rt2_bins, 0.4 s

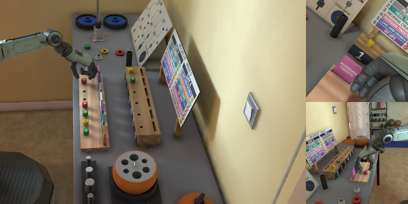R 456 207 72, 4 1 -100, 99 16 4, 41, tips 19 26 148, 31 86 150, 8 86 150, -13 48 80. Base. Camera 695 -1397 1254, 5 77 -63, 100 0 8

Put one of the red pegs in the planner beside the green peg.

0 128 128 126 128 128 128 167 128 129 128 128 126 129 128 127 128 128 128 128 128 128 128
